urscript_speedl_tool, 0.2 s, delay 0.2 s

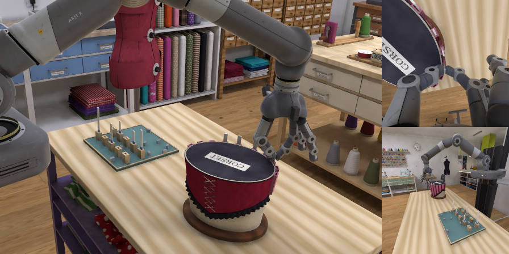R 242 529 995, -2 100 1, 96 2 29, 0, tips 0 -13 175, 30 95 176, 0 7 177, -30 95 177. Base. Camera 1520, 2 42 91, 100 -4 0

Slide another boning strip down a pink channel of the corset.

speedl(in_tool([0.003, 0.003, -0.047, 0.00, 0.00, 0.00]), a=5)
rq_move(248)
set_thumb([0.000, -0.017, 0.002])
set_index([0.000, 0.000, 0.000])
set_middle([0.000, 0.013, 0.003])
set_ring([0.000, 0.000, 0.000])
set_base([0.000, 0.000, 0.00])
